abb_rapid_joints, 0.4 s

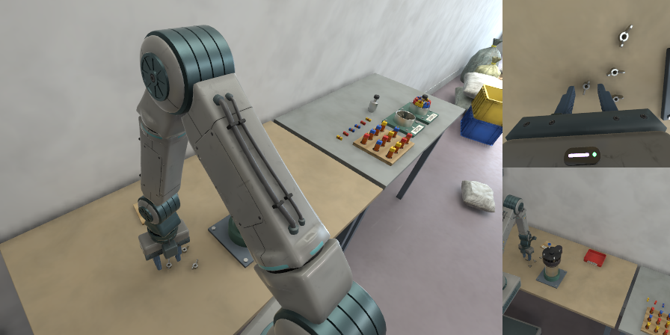R joints 5 45 3 123 -11 12 23, 462 -14 812, 0 0 -100, -27 -96 0, 41. Torso joints 579. Base. Camera 65 210 1529, 45 -61 -65, -75 -66 10
MoveAbsJ [4.7,45.1,3.1,123.5,-10.5,11.8,23.5], vmax, fine, tool0;
g_MoveTo 41.4;
Set_torso [578.8];
Set_base [0.0,0.0,0.0];

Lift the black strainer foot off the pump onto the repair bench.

MoveAbsJ [9.2,31.1,7.3,126.0,-9.5,23.4,19.3], vmax, fine, tool0;
g_MoveTo 44.4;
